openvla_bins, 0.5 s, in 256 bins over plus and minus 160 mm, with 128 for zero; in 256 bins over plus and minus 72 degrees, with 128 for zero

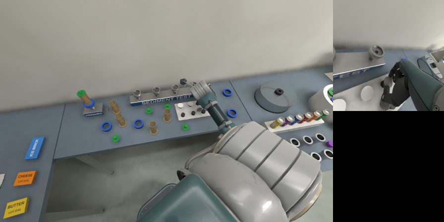R 199 -60 831, 0 53 85, 62 -66 42, 15, tips 17 25 107, 17 67 109, 6 43 70, -10 40 62, -21 39 56. Base. Head -38 58. Camera 709, 0 -53 -85

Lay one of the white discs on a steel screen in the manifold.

76 81 95 128 115 107 1 128 128 128 128 127 128 128 128 125 128 129 126 127 129 126 128 128 128 128 128
